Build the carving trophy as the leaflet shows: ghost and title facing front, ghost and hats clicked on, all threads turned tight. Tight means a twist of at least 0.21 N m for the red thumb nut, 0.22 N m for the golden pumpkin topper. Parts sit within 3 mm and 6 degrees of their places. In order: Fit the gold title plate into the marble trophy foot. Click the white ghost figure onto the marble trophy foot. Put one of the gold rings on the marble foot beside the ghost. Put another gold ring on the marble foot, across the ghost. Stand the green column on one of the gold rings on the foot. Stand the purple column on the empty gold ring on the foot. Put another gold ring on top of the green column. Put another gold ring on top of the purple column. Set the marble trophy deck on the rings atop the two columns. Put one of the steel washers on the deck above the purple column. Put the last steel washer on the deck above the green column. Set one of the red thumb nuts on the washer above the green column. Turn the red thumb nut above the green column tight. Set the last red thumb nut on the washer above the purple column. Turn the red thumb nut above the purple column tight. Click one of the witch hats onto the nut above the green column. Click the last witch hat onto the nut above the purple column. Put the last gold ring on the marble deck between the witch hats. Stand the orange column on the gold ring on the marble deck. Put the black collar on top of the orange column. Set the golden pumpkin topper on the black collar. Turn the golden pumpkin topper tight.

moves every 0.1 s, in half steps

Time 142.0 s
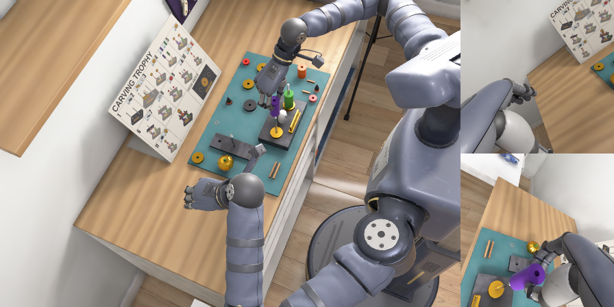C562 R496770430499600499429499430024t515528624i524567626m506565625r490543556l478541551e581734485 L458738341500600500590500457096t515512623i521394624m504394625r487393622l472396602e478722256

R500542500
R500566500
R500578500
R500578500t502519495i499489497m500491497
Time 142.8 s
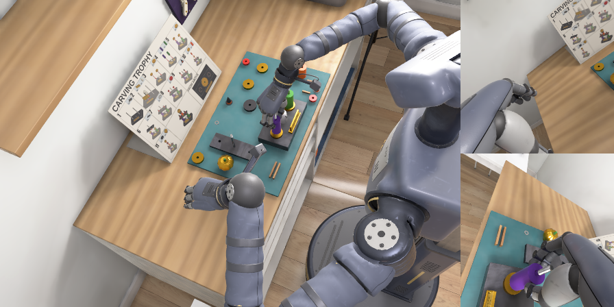C562 R496798430500600498429499430023t515528624i525567625m506565625r490543556l478541551e584744482 L458738341500600500590500457096t515512623i521394624m504394625r487393622l472396602e478722256

R500516500
R500504500t501517495i498491497m500492497
hold
Rm500493498
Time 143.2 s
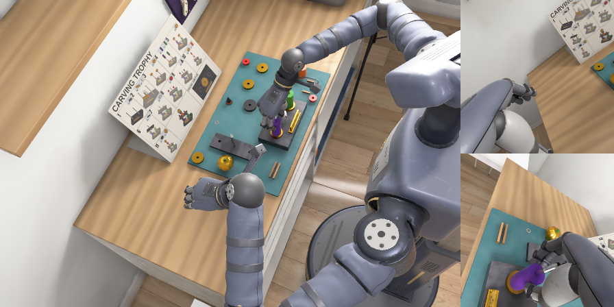C562 R496800430500600498429498430023t515528624i524567625m506565625r490543556l478541551e584745481 L458738341500600500590500457096t515512623i521394624m504394625r487393622l472396602e478722256

Rt501513496i499493498m500495498
R500500500t501504499i500498499m500498499
Rt500499500i500501500m500501500
Rt500498500i500502500m500502500
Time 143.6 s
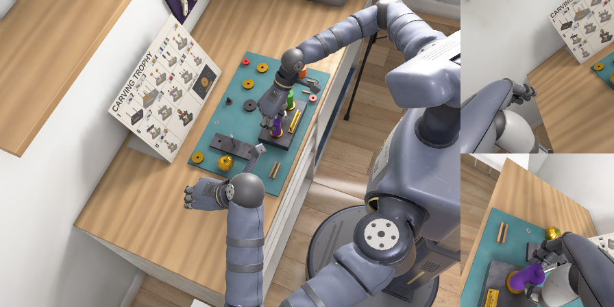C562 R496800430499600498429498430025t515526624i525568625m506566625r490543556l478541551e584745481 L458738341500600500590500457096t515512623i521394624m504394625r487393622l472396602e478722256

Rt500497500i500503500m500503500
Rt500496500i500504500m500504500
Rt500494500i499506500m500506500r500498504l500500503
Ri499504500r500499503l500499503
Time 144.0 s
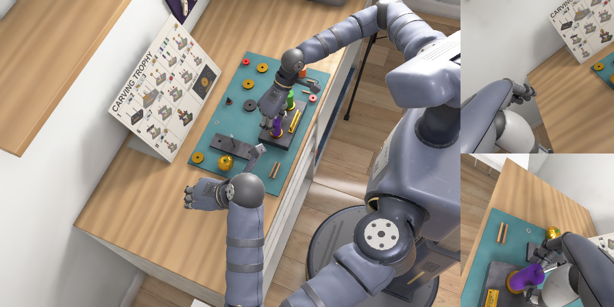C562 R496800430500600498429498430034t515522624i525572625m506571625r490542557l478541552e584745481 L458738341500600500590500457096t515512623i521394624m504394625r487393622l472396602e478722256

Rt500498500r500498507l501498506
R500482502t500493500i500506500m500508500
R497458510r500500504l500500503
R485454537r500500502l500500502
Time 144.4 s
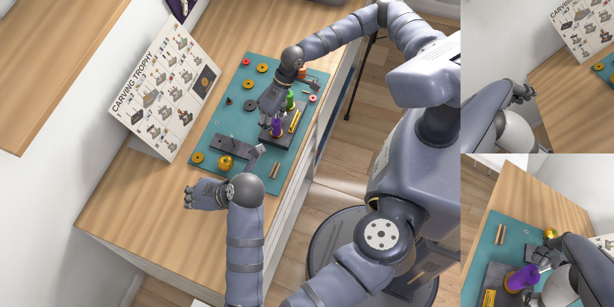C562 R496796431499600498429498430048t514516624i524578625m506579625r490541563l479539557e584743482 L458738341500600500590500457096t515512623i521394624m504394625r487393622l472396602e478722256

R473466568r500500502l500500502
R465482588
R463498593r500500502
R463508593
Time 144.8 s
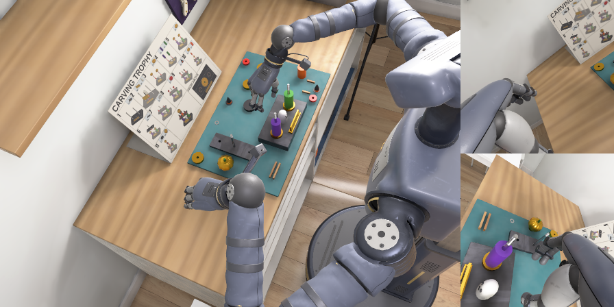C562 R489792448500600498429498430052t514513624i524580625m506581625r490541565l478539559e582741483 L458738341500600500590500457096t515512623i521394624m504394625r487393622l472396602e478722256

R465516594502500500500
R465522592
R465526592
R463532589502500498500
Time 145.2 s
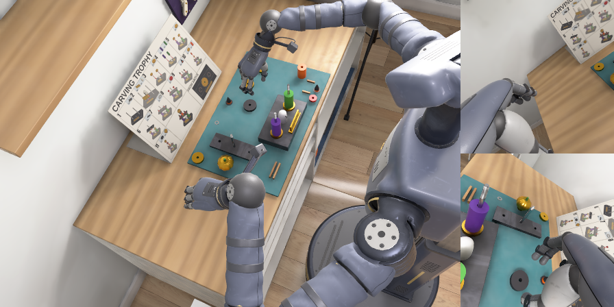C562 R481796468500600498429499430052t514513624i524580625m506581625r490541566l478539559e574743481 L458738341500600500590500457096t515512623i521394624m504394625r487393622l472396602e478722256

R465540588
R468548580
R473554570
R482550549504500500500
